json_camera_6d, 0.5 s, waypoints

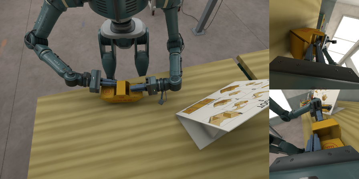R -105 -33 687, 97 9 25, 3 89 -45, 2. L -9 -4 668, -98 12 18, -21 -46 -86, 11. Base. Camera 1469, -2 -46 -89
{"right": {"position": [-0.105, -0.033, 0.687], "rotation": [0.260, -0.444, -0.857, 0.034, 0.892, -0.452], "gripper": 0.002}, "left": {"position": [-0.009, -0.004, 0.668], "rotation": [0.026, 0.879, -0.476, -0.215, -0.460, -0.862], "gripper": 0.011}, "base": [0.000, 0.000, 0.000]}

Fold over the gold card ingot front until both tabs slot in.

{"right": {"position": [-0.104, -0.033, 0.687], "rotation": [0.266, -0.434, -0.861, 0.036, 0.897, -0.441], "gripper": 0.022}, "left": {"position": [-0.009, -0.003, 0.672], "rotation": [0.037, 0.882, -0.469, -0.226, -0.450, -0.864], "gripper": 0.013}, "base": [0.000, 0.000, 0.000]}
